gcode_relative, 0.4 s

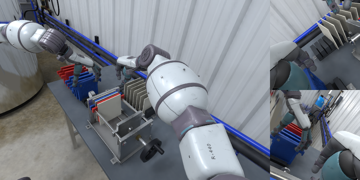R 707 37 212, 2 29 -96, 10 95 29, 4, tips 21 41 153, 24 75 154, 9 55 92. L 610 218 143, 1 0 -100, -99 13 -1, 107, tips 22 10 153, 29 -109 155, 6 -127 154. Base. Camera 323 -443 605, 57 57 -59, 74 -66 9

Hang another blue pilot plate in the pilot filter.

T1 G91 G1 X82.1 Y32.1 Z-14.1 A-7.5 B0.9 C-4.1 S3.4
T2 G91 G1 X0.8 Y-1.2 Z79.4 A0.0 B0.0 C0.0 S92.3
